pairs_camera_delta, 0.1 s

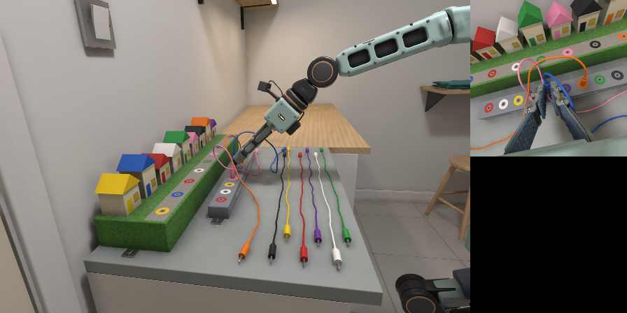R 17 -4 732, -65 66 37, 21 -31 93, 10. Base. Camera 303, -5 -95 -31

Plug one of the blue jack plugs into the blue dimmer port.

position x=+2 y=+5 z=-3 grip=-10 | base forward=+0 left=+0 turn_left=+0.0
